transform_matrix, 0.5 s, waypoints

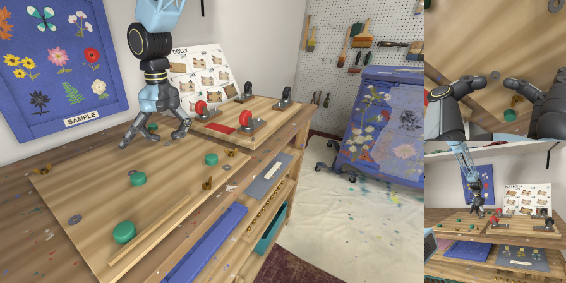R 754 -116 29, 1 0 -100, 78 63 1, 31, tips 0 -29 158, 30 124 157, 0 26 160, -30 122 159. Base. Camera 357 304 321, 42 -77 -48, -89 -46 -4
matrix: -0.626 0.780 0.012 0.754 0.780 0.626 -0.003 -0.116 -0.010 0.007 -1.000 0.029; gripper: 0.031; thumb: 0.000 -0.029 0.158; index: 0.030 0.124 0.157; middle: 0.000 0.026 0.160; ring: -0.030 0.122 0.159
base: 0.000 0.000 0.000

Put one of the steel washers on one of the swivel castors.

matrix: -0.626 0.780 0.012 0.753 0.780 0.626 -0.003 -0.116 -0.010 0.007 -1.000 0.012; gripper: 0.032; index: 0.030 0.124 0.158; ring: -0.030 0.125 0.157
